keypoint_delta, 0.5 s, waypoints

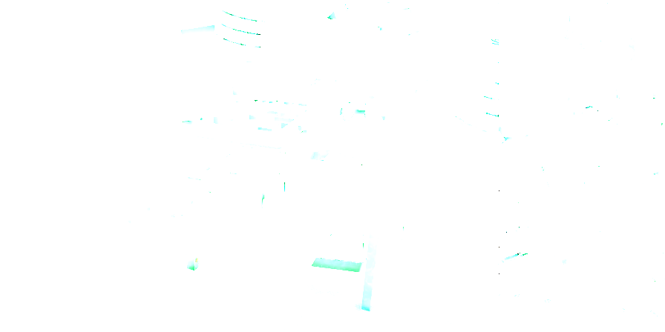R 317 224 1094, 0 100 0, 79 0 62, 128. L 142 298 928, 0 100 0, -41 0 -91, 80. Base. Camera 403, 0 36 93, 100 -1 0

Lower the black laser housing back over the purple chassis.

R500500500 L500504499480501458520499546 B500500500
